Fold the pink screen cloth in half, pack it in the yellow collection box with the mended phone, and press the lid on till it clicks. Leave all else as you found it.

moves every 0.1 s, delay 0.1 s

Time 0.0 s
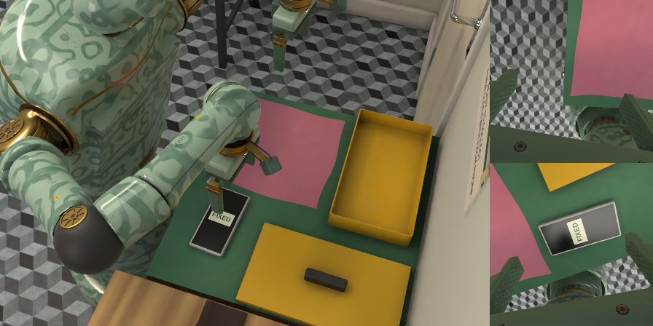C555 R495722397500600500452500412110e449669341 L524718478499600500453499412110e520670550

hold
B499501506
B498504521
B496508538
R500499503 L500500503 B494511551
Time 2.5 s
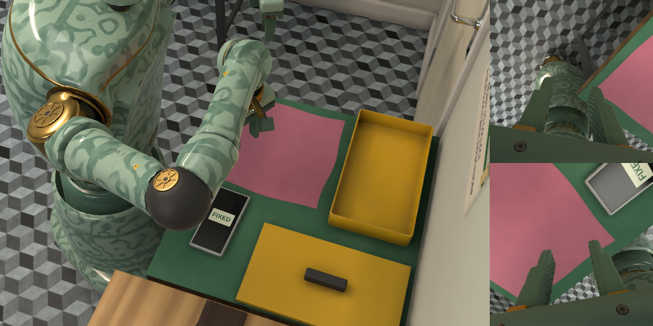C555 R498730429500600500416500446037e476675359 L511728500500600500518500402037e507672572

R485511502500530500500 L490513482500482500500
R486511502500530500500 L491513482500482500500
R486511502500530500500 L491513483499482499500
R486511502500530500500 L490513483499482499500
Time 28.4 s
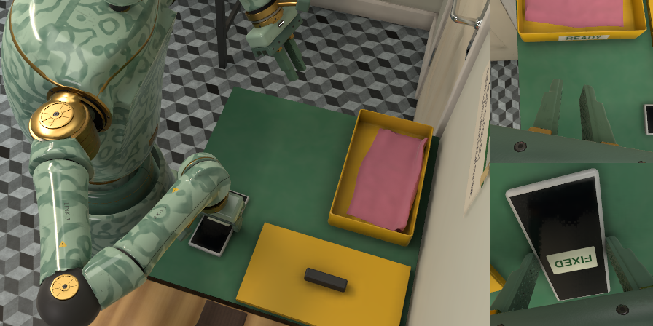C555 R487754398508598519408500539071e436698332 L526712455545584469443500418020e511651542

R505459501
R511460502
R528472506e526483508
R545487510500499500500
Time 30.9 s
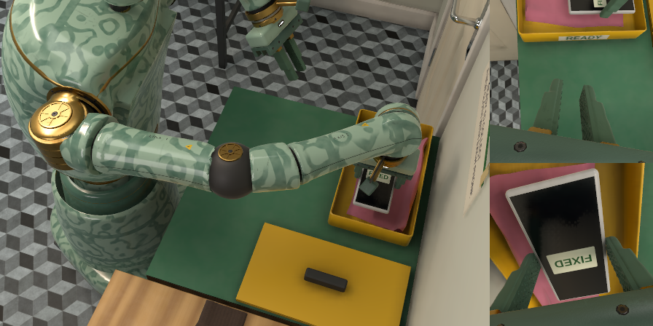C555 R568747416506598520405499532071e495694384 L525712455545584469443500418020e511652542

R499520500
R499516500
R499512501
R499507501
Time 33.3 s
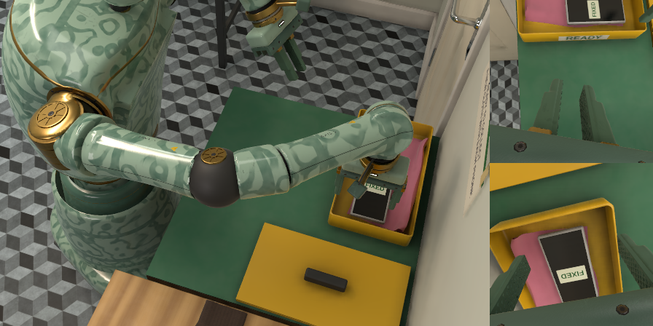C555 R555737395499600496405500532094e486681371 L525712455545584469443500418020e511652542

R471500454484500506500
R472500456484501506500
R477500464487501505500
R484499475491500504500
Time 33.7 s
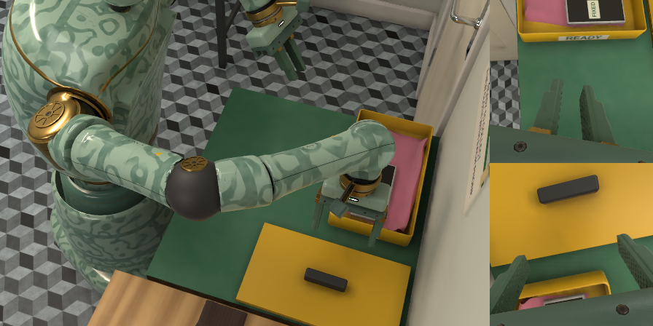C555 R544737378492597476406500533094e481676365 L525712455545584469443500418020e511652542

R492499487
hold
hold
R499499500
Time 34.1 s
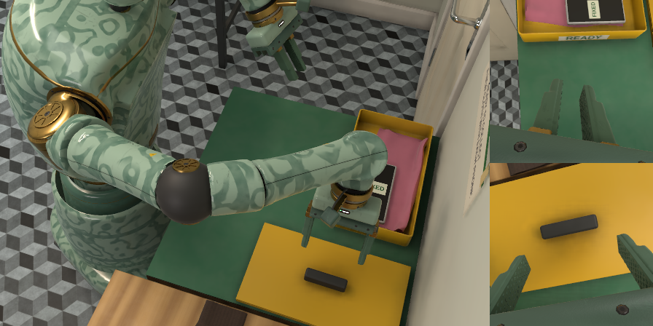C555 R540737371489594468406500533094e479675363 L525712455545584469443500418020e511652542

R499501499499500500512
R497508494
R496516488
R495520486501501500500
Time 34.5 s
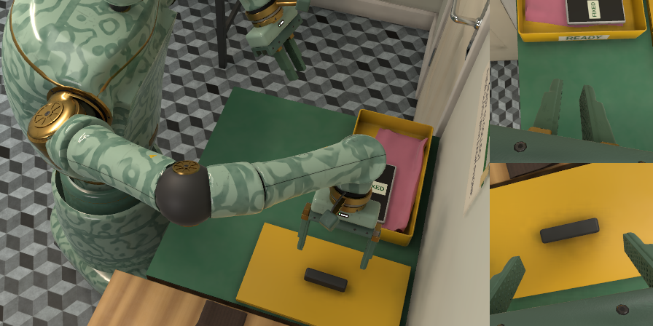C555 R539741368488594467406500533106e479677361 L525712455545584469443500418020e511652542

R496520488
R497518492
R497517495
R498516496
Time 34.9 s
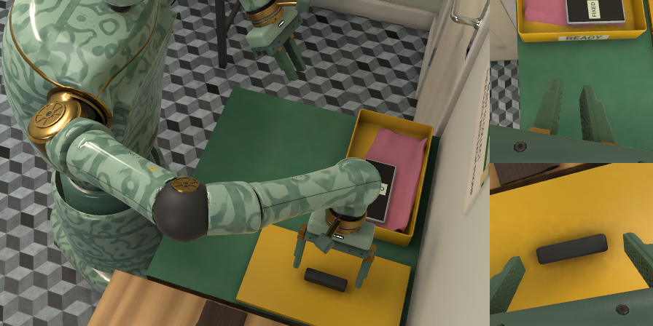C555 R538749364488594468406500534106e478681358 L525712455545584469443500418020e511652542

R498514497
R499508499
hold
hold
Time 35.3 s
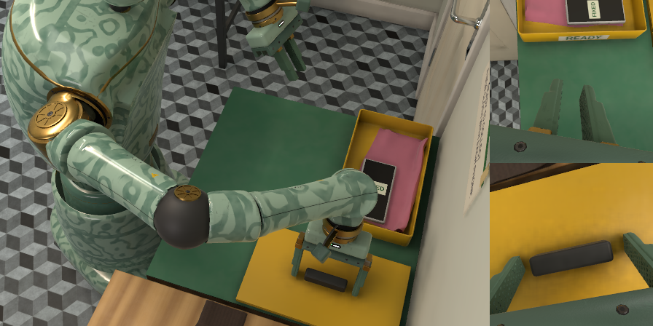C555 R538753363488594468406500534106e478684358 L525712455545584469443500418020e511652542

hold
R499499500500500500460
R499499500500500500460
R499499500500500500460
R500500500500500500460
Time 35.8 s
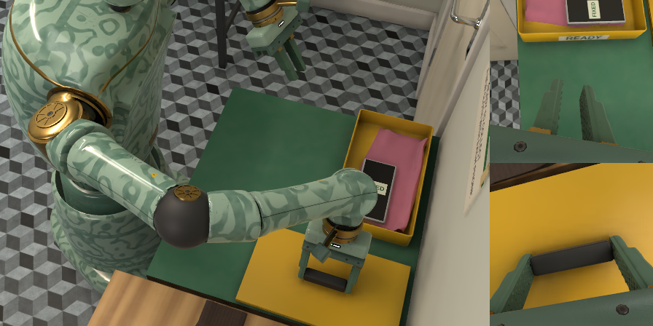C555 R538753363488594468406500534079e478684358 L525712455545584469443500418020e511652542

R500500500500500500490
R499500500500500500490
R499500500500500500490
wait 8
R500486500
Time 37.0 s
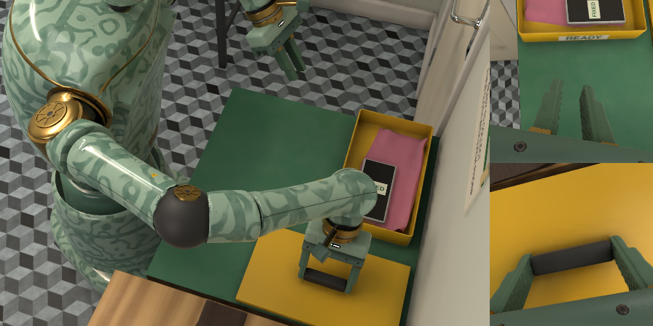C555 R538753363488594468406500534079e478684358 L525712455545584469443500418020e511652542

R500471501
R500464506500497500500
R500467513499493500500
R502478527499486500500
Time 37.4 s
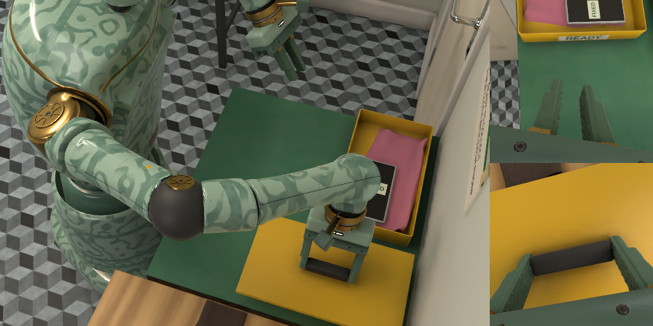C555 R538740366490594467404500529079e476676359 L525712455545584469443500418020e511652542

R504488540500478500500
R506494546501474500500
R508496546501473500500
R510498543500473500500e511501514
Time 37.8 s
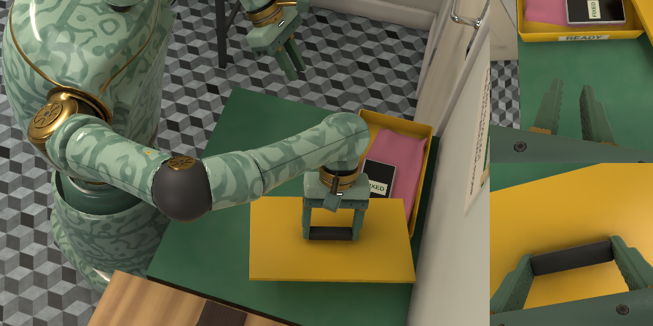C555 R541737384503594466400500493079e479672365 L525712455545584469443500418020e511652542

R513498541500474500500e512502516
R516499538501474500500
R519499536501474500500
R522500533500474500500
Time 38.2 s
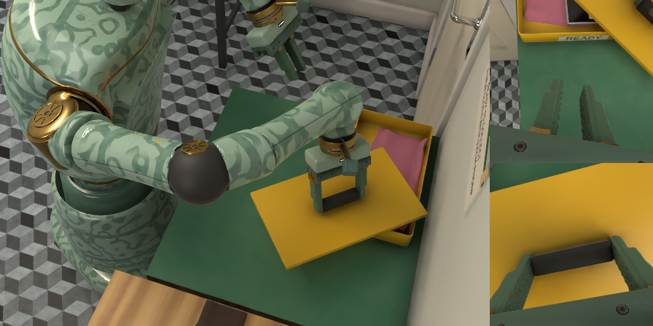C555 R547737401515594469411500454079e484673372 L525712455545584469443500418020e511651542

R526500531500473500500
R529499529501473500500
R530500527501474499500
R531502526500474499500
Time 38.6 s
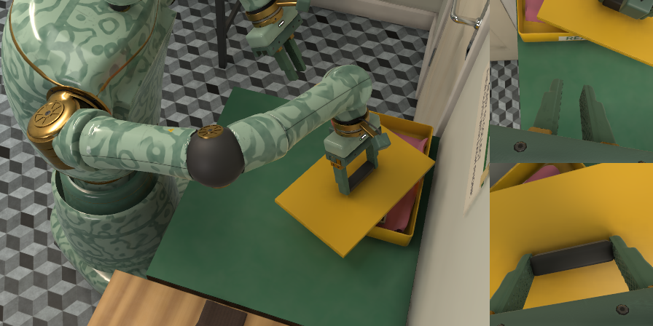C555 R558737412524594477433499426079e488675379 L525712455545584469443500418020e511651542

R531504524500474499500
R526505519500478500500
R520503514501483500500
R511501508501491499500
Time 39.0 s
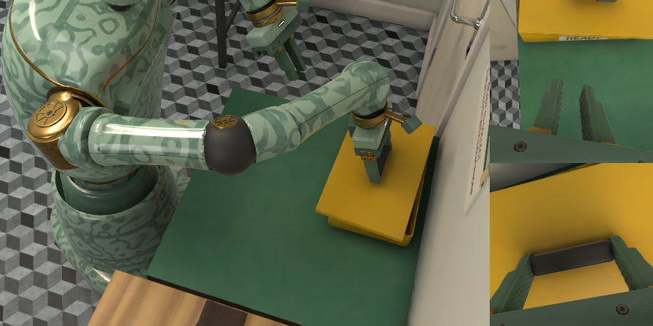C555 R571739423531594488466499406079e494681389 L526712455545584469443500418020e511651542

R503500502500497499500
hold
hold
hold
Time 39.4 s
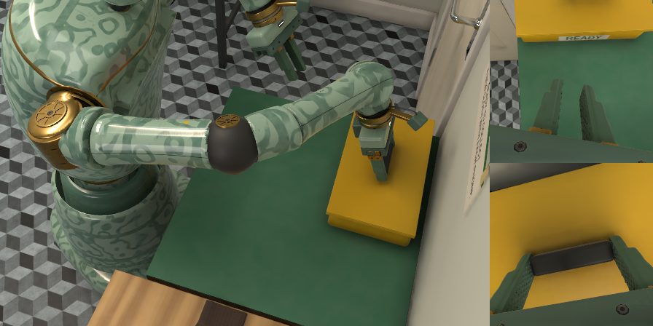C555 R572740423532594489468500405079e494682389 L526712455545584469443500418020e511651542

hold
R500498500
R500497500
R499498500
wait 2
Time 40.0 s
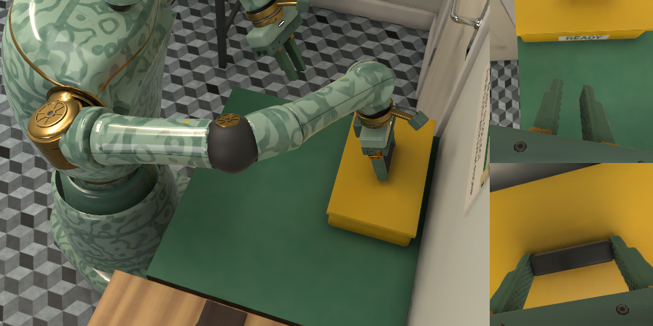C555 R572739423532594489468500405079e494682390 L526712455545584469443500418020e511651542

hold
R502501501500501500500
R503504502
R502506502500501499500
R500505501
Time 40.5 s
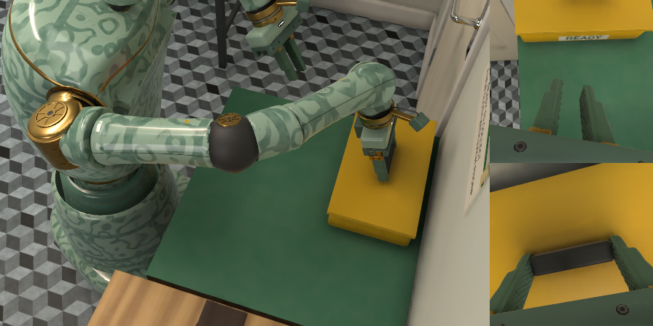C555 R573741423532594489467500405079e495683391 L526712455545584469443500418020e511651542

R499505501
R499505501
R499503500
R499501500
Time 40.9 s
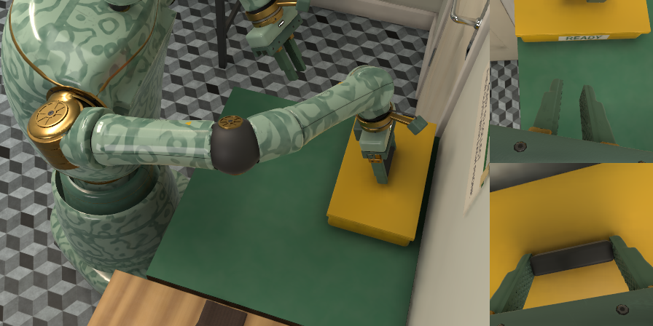C555 R573743424533594488467500406079e495684390 L525712455545584469443500418020e511651542

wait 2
R499503500
R499506500
R499509500
R499511500
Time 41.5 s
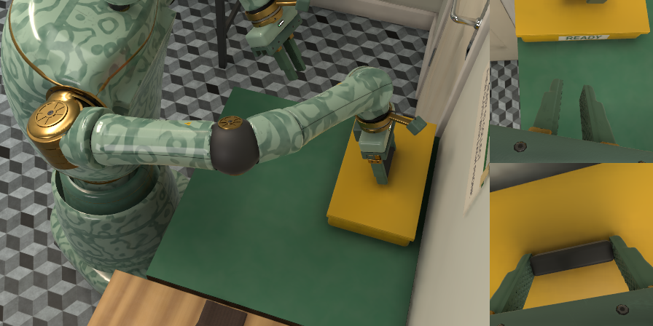C555 R573744424533594488467500406079e495684391 L525712455545584469443500418020e511651542

R499511500
R499511500
hold
R499510500
R499504500
R499498500
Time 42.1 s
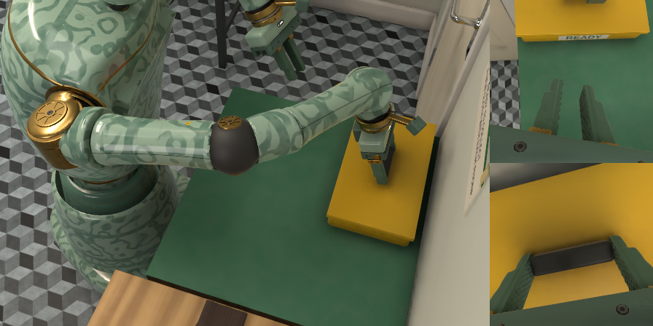C555 R573744424534593488467500406079e495684390 L525712455545584469443500418020e511651542

R499495500
R499494500
R499494500
hold
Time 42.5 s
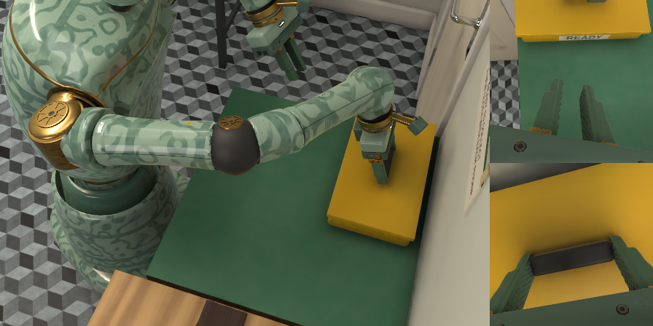C555 R573743424532594489467500406079e495684391 L526712455545584469443500418020e511651542

hold
hold
R499500501
R499502501
R499501500
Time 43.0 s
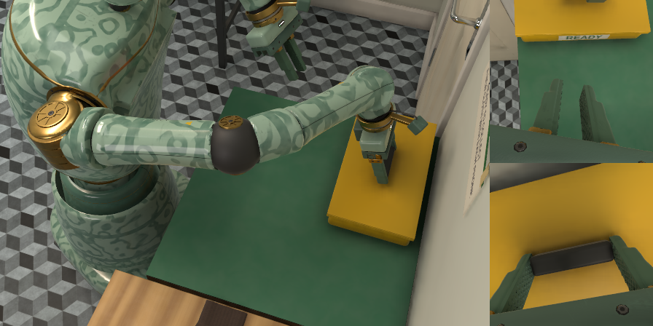C555 R573744424533594489467500406079e495684391 L526712455545584469443500418020e511651542

hold
hold
R499500500500500500531
hold
hold
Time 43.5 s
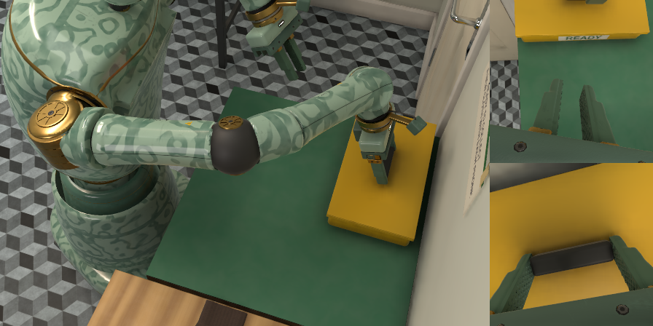C555 R573744424533594488467500406079e495684391 L525712455545584469443500418020e511651542

hold
hold
hold
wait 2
R498492500
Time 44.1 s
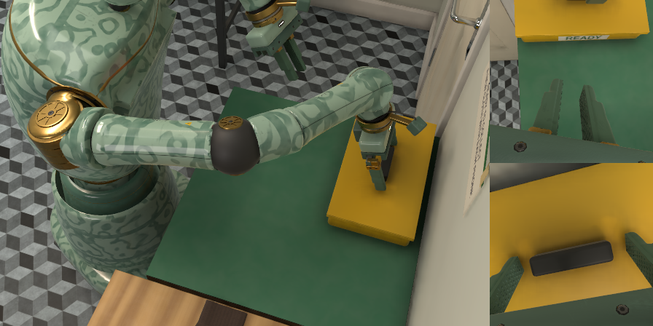C555 R573744424533594489467500406110e495684391 L525712455545584469443500418020e511651542

R495478501
R489468499
R482465495
R473470488
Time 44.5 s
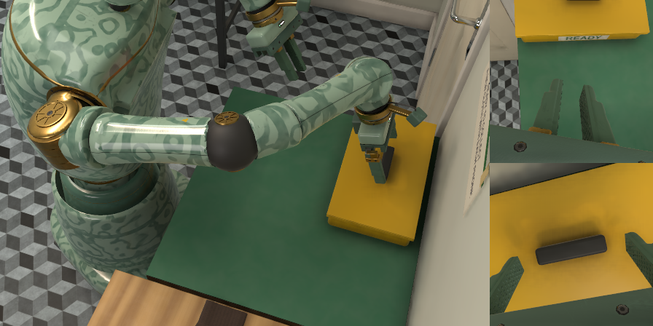C555 R570734424533594489467500406110e492676387 L525712455545584469443500418020e511651542

R464478480
R458483475
R456485473
R456486473e471492461
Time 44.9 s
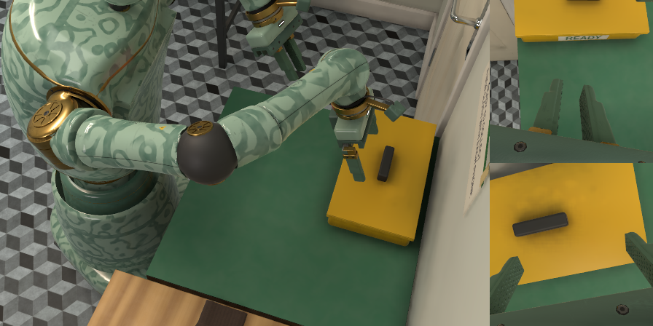C555 R555725415534593489467500406110e481668370 L525712455545584469443500418020e511651542

R457487474e470495464
R463489477e470492471
R471491482e476493480
R481494489
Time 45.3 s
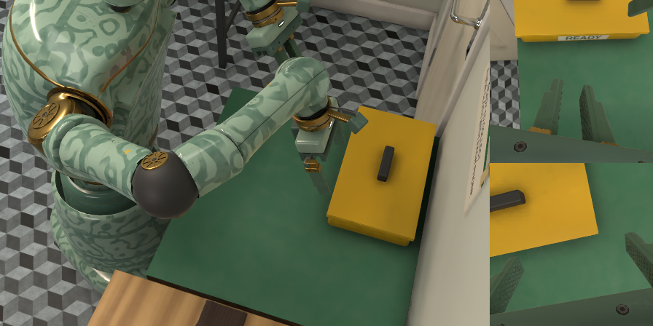C555 R538720404534593489467501406110e469665357 L525712455545584469443500418020e511652542

hold
R498500499
hold
hold
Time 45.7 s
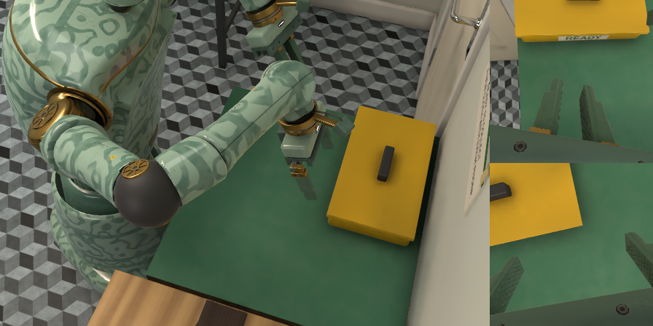C555 R535719403533594488467500406110e467665356 L526712455545584469443500418020e511652542

hold
hold
hold
hold
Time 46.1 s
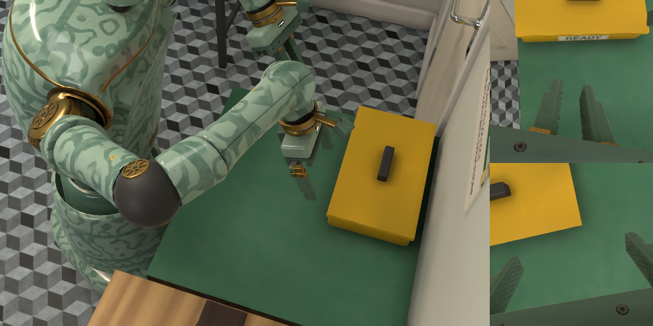C555 R535719403533594488467500406110e467665356 L525712455545584469443500418020e511652542

hold
hold
hold
hold
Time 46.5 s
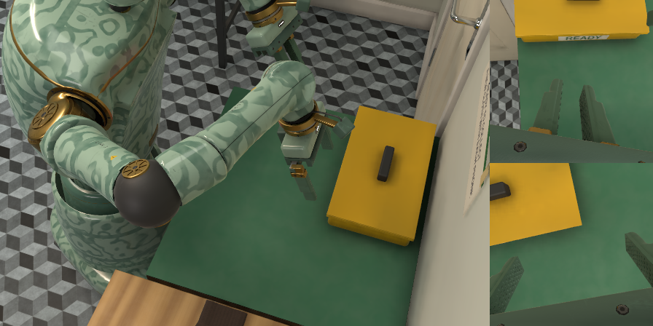C555 R535719403533594488467500406110e467665356 L525712455545584469443500418020e511652542

done
